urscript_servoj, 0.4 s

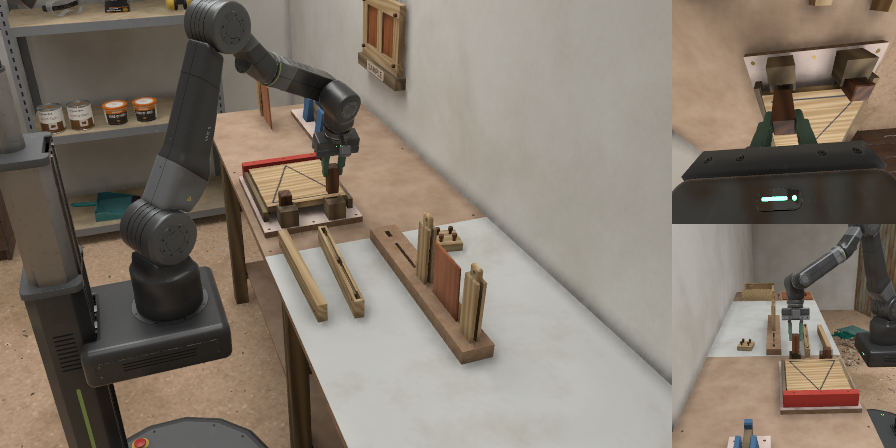R joints -29 34 81 20 57 -71, 526 257 144, 0 32 -95, -100 1 0, 29. Torso joints 463. Base. Camera 41 -1206 864, 28 82 -50, 95 -32 -1
servoj([-0.5003, 0.6012, 1.4156, 0.3473, 0.9875, -1.2308])
rq_move(187)
set_torso([0.463])
set_base([0.000, 0.000, 0.0000])

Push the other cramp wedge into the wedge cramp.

servoj([-0.5046, 0.6481, 1.4452, 0.3646, 0.9084, -1.2606])
rq_move(211)
set_base([0.000, 0.000, -0.0001])
